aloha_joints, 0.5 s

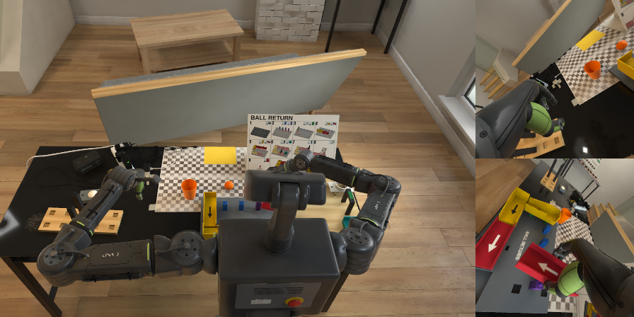R joints 77 40 -89 96 94 -51 -24, 476 -74 133, -2 -2 -100, 26 97 -2, 46, tips 15 16 124, 24 77 125, 6 77 125, -10 43 56, -22 42 51. L joints 103 97 -102 121 73 -58 28, 403 423 227, 1 0 -100, -100 0 -1, 19, tips 15 -23 124, 15 -70 125, 7 -43 74, -10 -40 66, -22 -39 59. Torso joints 384. Base. Camera -424 151 1247, 70 -6 -71, -4 -100 5
[1.798, 1.702, -1.775, 2.111, 1.266, -1.011, 0.494, 0.20, 0.015, -0.023, 0.124, 0.015, -0.070, 0.125, 0.007, -0.043, 0.074, -0.010, -0.040, 0.066, -0.022, -0.039, 0.059, 1.345, 0.699, -1.548, 1.678, 1.639, -0.886, -0.419, 0.48, 0.015, 0.016, 0.124, 0.024, 0.077, 0.125, 0.006, 0.077, 0.125, -0.010, 0.043, 0.056, -0.022, 0.042, 0.051, 0.384, 0.000, 0.000, 0.000]

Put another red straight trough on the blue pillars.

[1.796, 1.701, -1.776, 2.111, 1.264, -1.009, 0.495, 0.20, 0.015, -0.023, 0.124, 0.015, -0.071, 0.126, 0.007, -0.043, 0.074, -0.010, -0.040, 0.066, -0.022, -0.039, 0.059, 1.364, 0.543, -1.595, 1.846, 0.962, -0.993, 0.732, 0.33, 0.017, 0.048, 0.116, 0.023, 0.060, 0.122, 0.006, 0.060, 0.120, -0.010, 0.043, 0.056, -0.022, 0.042, 0.051, 0.384, 0.000, 0.000, 0.000]
